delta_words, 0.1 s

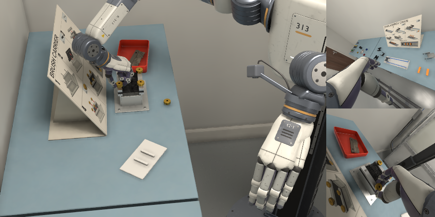R -160 1042 1305, 0 100 0, 85 0 52, 18, tips 15 29 124, 23 62 125, 6 62 125, -10 40 60, -21 40 54. L 192 713 596, 0 100 0, 52 0 85, 96, tips 15 12 123, 21 -106 124, 4 -106 125, -13 -107 122, -28 -104 102. Camera 1998, -1 66 75, 100 1 0

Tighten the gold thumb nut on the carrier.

R right 1 cw 28 close 15t502514496i499495498m500493497r500501497l500500499 L right 0 tipaway 0
